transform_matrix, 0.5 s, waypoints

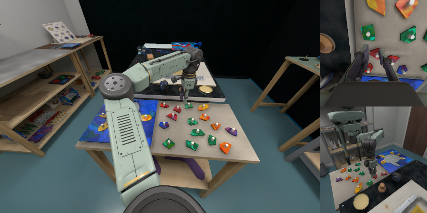R 784 -88 74, 0 0 -100, -99 -11 0, 26. Base. Camera 239 7 494, 74 6 -67, 9 -100 0
matrix: 0.110 -0.994 0.000 0.784 -0.994 -0.110 0.003 -0.088 -0.003 0.000 -1.000 0.074; gripper: 0.026
base: 0.000 0.000 0.000

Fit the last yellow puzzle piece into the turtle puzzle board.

matrix: 0.110 -0.994 0.000 0.797 -0.994 -0.110 -0.003 -0.216 0.003 0.001 -1.000 0.063
